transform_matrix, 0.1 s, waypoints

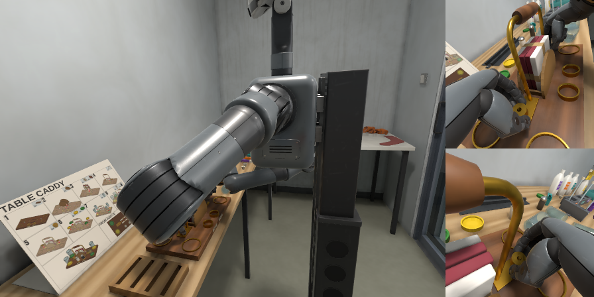R 397 -132 52, 32 13 -94, 54 -84 7, 20, tips 17 28 123, 25 65 124, 6 65 124, -14 43 56. L 398 98 51, -21 -28 -94, -67 74 -7, 19, tips 18 -29 123, 25 -64 124, 6 -65 124, -13 -42 57. Base. Camera 16 722 545, 30 -91 -27, -95 -29 -6
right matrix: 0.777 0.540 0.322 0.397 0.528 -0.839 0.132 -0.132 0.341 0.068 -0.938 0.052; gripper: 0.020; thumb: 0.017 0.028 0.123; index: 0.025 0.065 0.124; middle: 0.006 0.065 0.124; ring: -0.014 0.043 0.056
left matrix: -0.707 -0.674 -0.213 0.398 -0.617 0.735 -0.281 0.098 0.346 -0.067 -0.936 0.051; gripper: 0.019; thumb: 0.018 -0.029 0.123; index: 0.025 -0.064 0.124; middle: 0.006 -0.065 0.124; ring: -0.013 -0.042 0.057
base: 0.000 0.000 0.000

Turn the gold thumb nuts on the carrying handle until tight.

right matrix: 0.779 0.537 0.323 0.396 0.526 -0.841 0.130 -0.135 0.341 0.069 -0.938 0.053; gripper: 0.006; thumb: 0.018 0.040 0.120; index: 0.025 0.061 0.123; middle: 0.006 0.061 0.122; ring: -0.013 0.042 0.056
left matrix: -0.709 -0.672 -0.215 0.398 -0.615 0.737 -0.280 0.097 0.347 -0.067 -0.936 0.052; gripper: 0.004; thumb: 0.017 -0.040 0.120; index: 0.025 -0.059 0.123; middle: 0.006 -0.060 0.122; ring: -0.013 -0.041 0.058
base: 0.000 0.000 -0.001
